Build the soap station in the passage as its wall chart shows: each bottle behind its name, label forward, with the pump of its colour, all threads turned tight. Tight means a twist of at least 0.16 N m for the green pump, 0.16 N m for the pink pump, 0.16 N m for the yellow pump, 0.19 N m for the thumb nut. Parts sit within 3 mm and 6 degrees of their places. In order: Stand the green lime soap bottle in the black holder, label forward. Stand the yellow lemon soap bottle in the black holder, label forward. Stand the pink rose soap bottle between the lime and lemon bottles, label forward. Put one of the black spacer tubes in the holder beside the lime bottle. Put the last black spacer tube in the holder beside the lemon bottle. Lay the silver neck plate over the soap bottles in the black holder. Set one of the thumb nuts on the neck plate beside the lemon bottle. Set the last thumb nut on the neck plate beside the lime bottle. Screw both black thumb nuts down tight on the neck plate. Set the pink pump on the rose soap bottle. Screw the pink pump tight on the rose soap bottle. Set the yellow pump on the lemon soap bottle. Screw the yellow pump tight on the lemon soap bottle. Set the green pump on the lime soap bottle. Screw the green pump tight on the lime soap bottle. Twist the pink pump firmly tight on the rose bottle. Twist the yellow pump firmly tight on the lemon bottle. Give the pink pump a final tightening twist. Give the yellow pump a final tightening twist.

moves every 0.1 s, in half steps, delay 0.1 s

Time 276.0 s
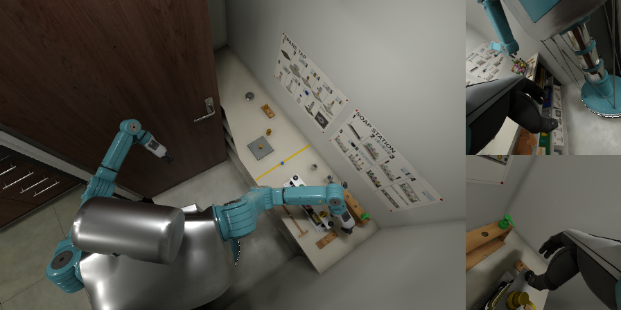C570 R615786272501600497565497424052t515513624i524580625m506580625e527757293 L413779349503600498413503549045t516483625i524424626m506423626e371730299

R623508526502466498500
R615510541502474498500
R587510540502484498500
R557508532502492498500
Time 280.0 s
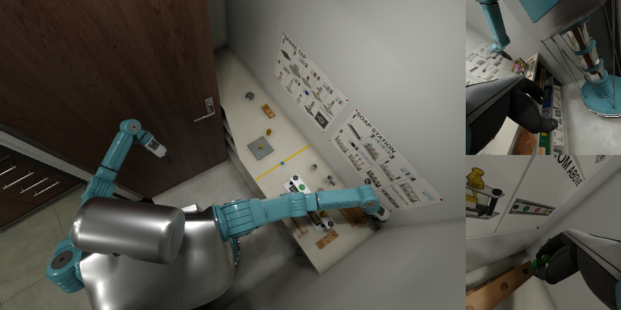C570 R649786280503600498585497448017t515531624i525563625m507564625e554741286 L414779349503600498413503549045t516483625i524424626m506423626e371730299

R494446503500496500500i497489496
R482464515500478500500t502520493m500489496
R466484529500458502500t503521492
R450494542498442502500t503523492i498488496m500488495
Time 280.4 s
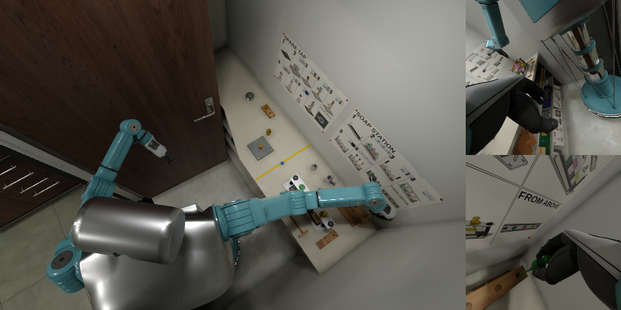C570 R647775282503600498589496454018t515531624i524563625m506564625e553742288 L414779349503600498413503549045t516483625i524424626m506423626e371730299

R443494549498432502500
R439496550498426502500e460540474
R438496548500424502500
R438498546501426504500
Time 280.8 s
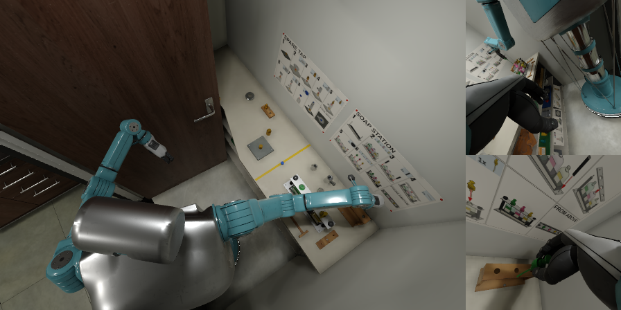C570 R636773292503600498600497500018t515531624i524563625m507564625e543751285 L414779349503600498413503549045t516483625i524424626m506423626e371730299

R440498545501426504500
R440498543501426504500
R441496541501426504500
R441496539501426504500
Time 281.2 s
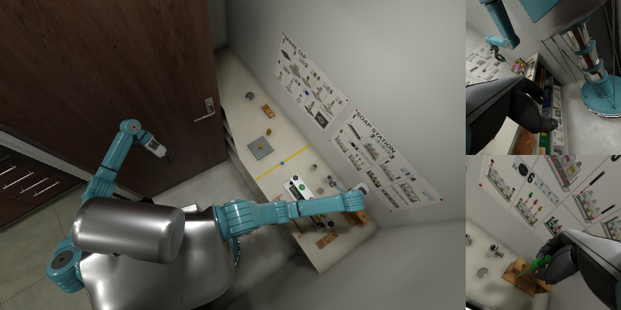C570 R621772303502600499581499559018t515531624i524563625m507564625e539755277 L414779349503600498413503549045t516483625i524424626m506423626e371730299

R441498537501424504500
R443498535501424504500
R444498533501426504500
R446496530503426504500
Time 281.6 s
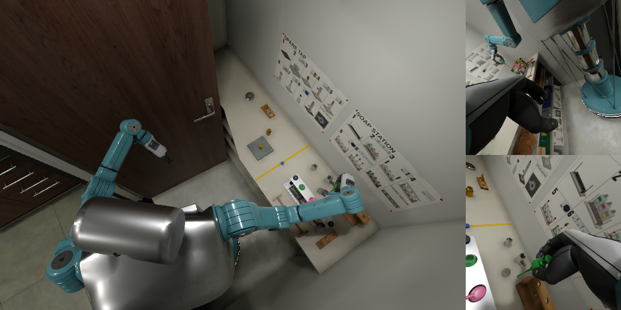C570 R608771311501600499537500593018t515531624i524563625m507564625e541754273 L414779349503600498413503549045t516483625i524424626m506423626e371730299

R447496526502426502500e528482459
R447498522500426502500e537474440
R448498516501426504500e542466441
R449498512503426504500e545458449
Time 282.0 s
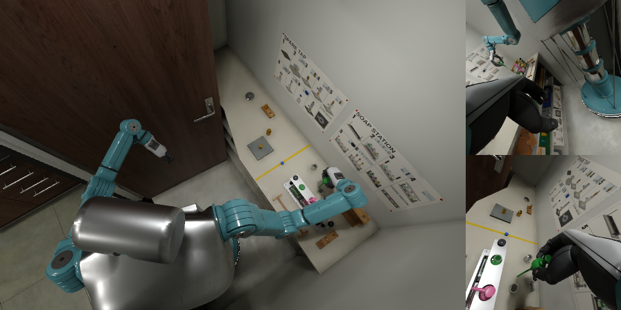C570 R596771316501600500483500599018t515531624i524563625m507564625e547750263 L414779349503600498413503549045t516483625i524424626m506423626e371730299

R451498507503426504500e546452457
R452498501503426504500e547448463
R455500495503430504500e546444471
R464502489500442502500e539448476
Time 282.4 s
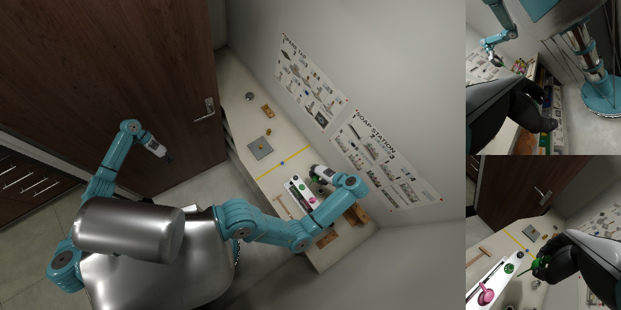C570 R587770318499600502439498579018t515531624i524563625m507564625e554742256 L414779349503600498413503549045t516483625i524424626m506423626e371730299

R476504487500456502500e530454481
R487504492500472502500e521468489
R493502497500486502500e511480494
R498500498
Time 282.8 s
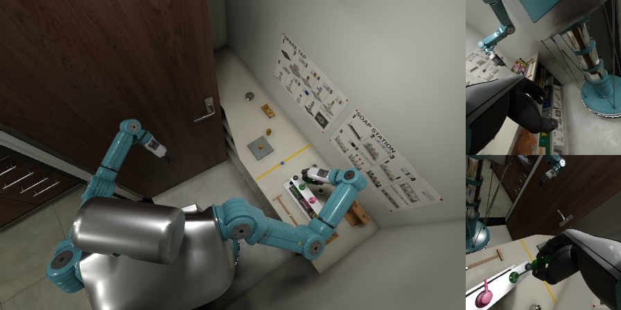C570 R581771316497600502415497553018t515531624i524563625m507564625e561733252 L414779349503600498413503549045t516483625i524424626m506423626e371730299

hold
hold
hold
hold
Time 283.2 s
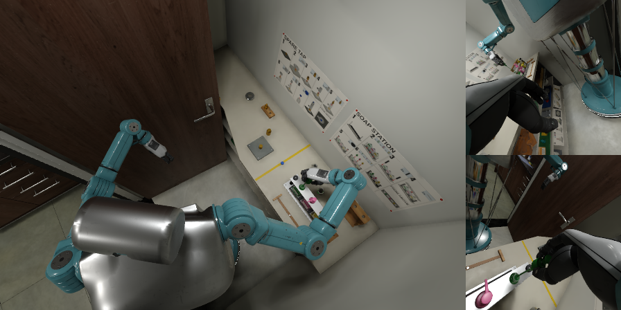C570 R580771316497600502414496552018t515531624i524563625m507564625e561732251 L414779349503600498413503549045t516483625i524424626m506423626e371730299

hold
hold
hold
hold
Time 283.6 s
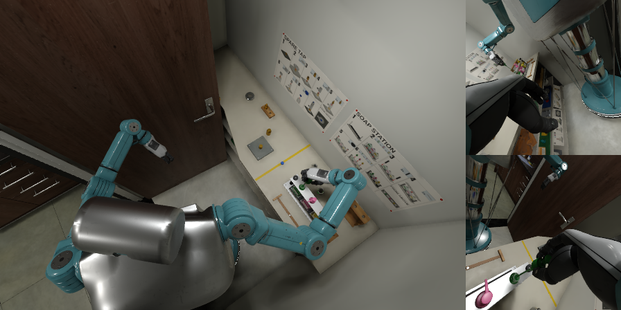C570 R580771316497600502415496552018t515531624i524563625m507564625e561732251 L414779349503600498413503549045t516483625i524424626m506423626e371730299

hold
hold
hold
hold
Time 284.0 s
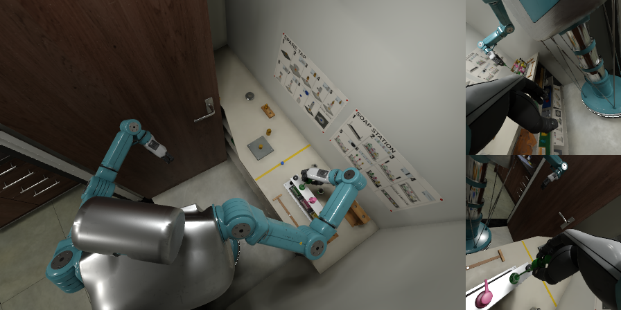C570 R580771316497600502415496552018t515531624i524563625m507564625e561732251 L414779349503600498413503549045t516483625i524424626m506423626e371730299

R502508502500498500500
R502520502498494500500
R502534500
R500548500
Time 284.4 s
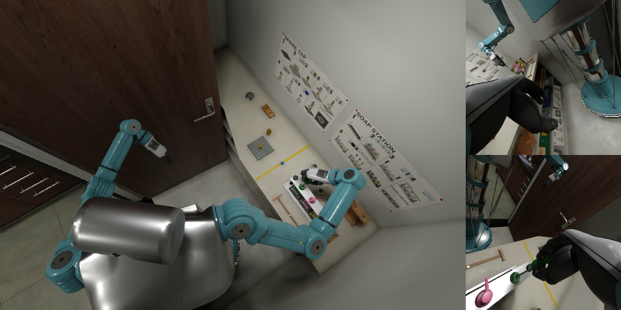C570 R581774316497600501413497550018t515531624i524563625m507564625e561732253 L414779349503600498413503549045t516483625i524424626m506423626e371730299

R500570500
R500586500
R500576500
R500556500t504523492m499487495
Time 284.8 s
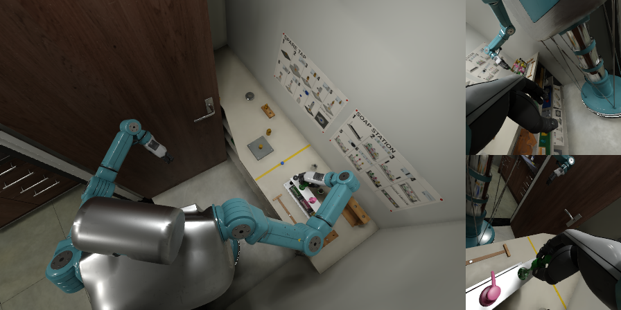C570 R581789316496600501413496550018t515531624i524563625m507564625e559736255 L414779349503600498413503549045t516483625i524424626m506423626e371730299

R500538500
R500526498
R500514500
hold
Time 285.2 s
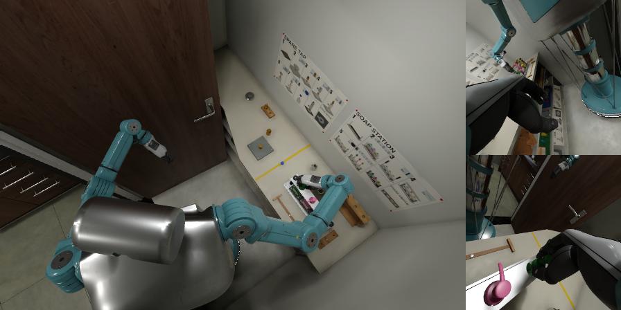C570 R581796316497600501413497550018t516530624i524563625m506563625e558738257 L414779349503600498413503549045t516483625i524424626m506423626e371730299

hold
hold
hold
hold
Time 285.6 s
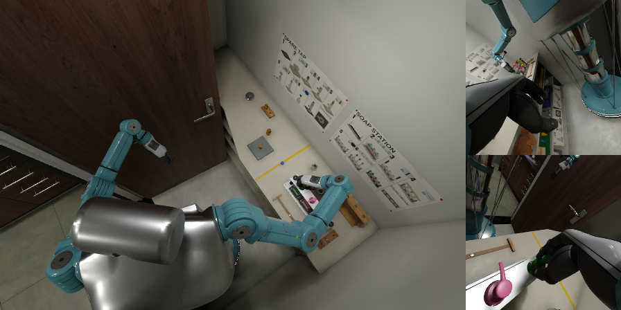C570 R581797316497600501413497549018t517530624i524563625m506563625e558738257 L413779349503600498413503549045t516483625i524424626m506423626e371730299

hold
R500506500
R500512500
R500512500t501523492m499489495
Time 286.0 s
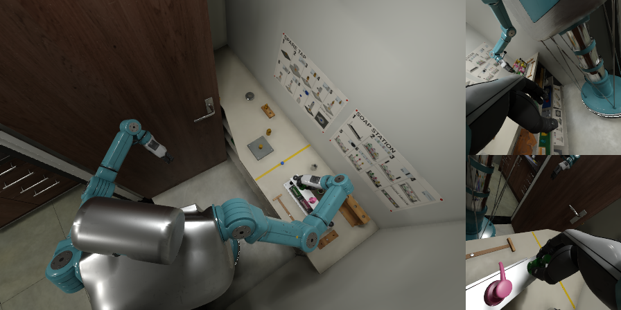C570 R581797316497600501413497549018t517530624i524563625m506563625e558738257 L414779349503600498413503549045t516483625i524424626m506423626e371730299

R500508500
hold
R500502500500504500500
R500500500500516500500
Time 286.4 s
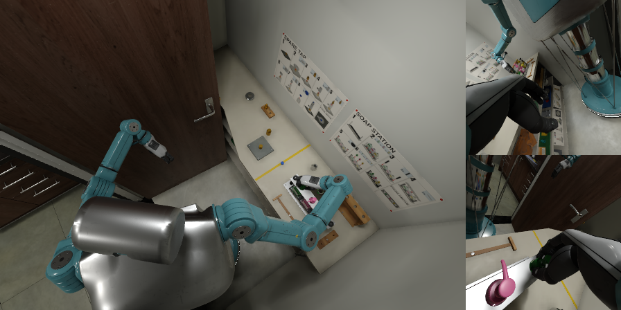C570 R581799316497600501413497550018t516530624i523563625m505563625e558739258 L414779349503600498413503549045t516483625i524424626m506423626e371730299

R500498500500534500500
R500498498500566498500
R500500498500594498500
R498500498502608500500
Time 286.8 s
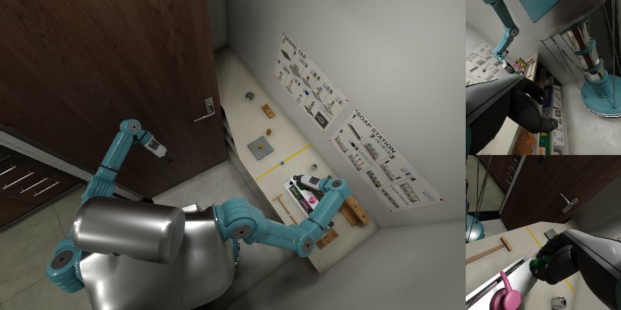C570 R581799316497600501430498571018t515530624i523563625m505563625e553742251 L414779349503600498413503549045t516483625i524424626m506423626e371730299

R498500498502612500500
R500500500500612500500
R500500500500612500500e399552487
R498500500502612500500
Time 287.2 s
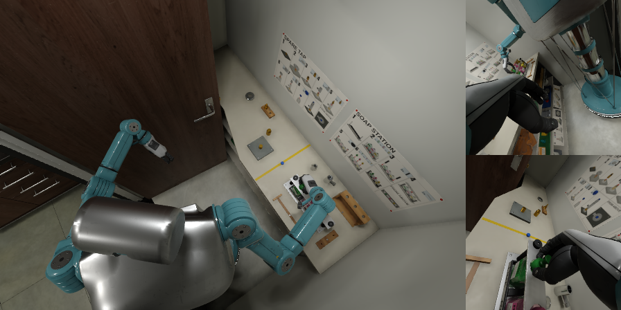C570 R580799316499600502503498600018t515530624i524563625m505563625e535751238 L414779349503600498413503549045t516483625i524424626m506423626e371730299

R498500500502612500500e381562556
R498500500500610500500e403546569
R498500502498612500500e442528561
R500500502498612500500e475518560
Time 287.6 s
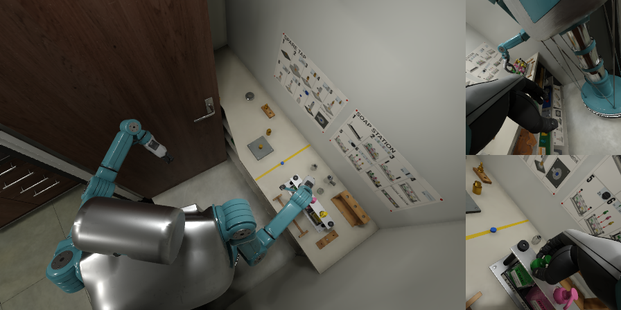C570 R580799316502600503582497557018t515531624i524563625m505563625e510764250 L414779349503600498413503549045t516483625i524424626m506423626e371730299

R502500502498612498500e475518589
R500500502498612498500
R499500504498612500500
R501500504498612500500e496492634
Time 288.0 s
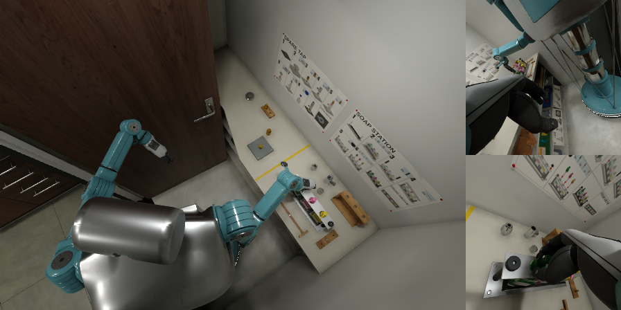C570 R580799316503600501599497488018t515530624i523563625m505563625e505766265 L414779349503600498413503549045t516483625i524424626m506423626e371730299

R502500502498612500500
R502500502498612500500
R500500502498612502500
R502500502498612502500e545434623
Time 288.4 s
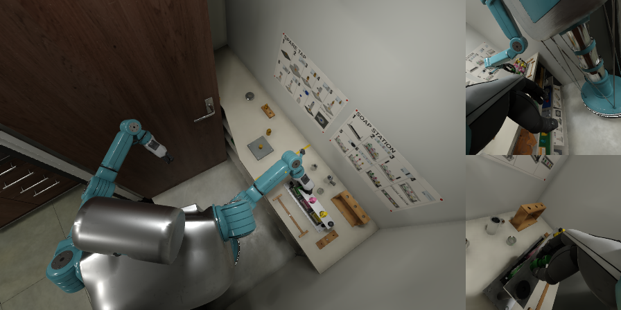C570 R580800316503600499559497419018t514530624i523563625m505563625e506762293 L414779349503600498413503549045t516483625i524424626m506423626e371730299

R502498502498612500500e549414626
R502498500498610500500e563400612
R500500500500602500500e577402579
R498498502500564500500
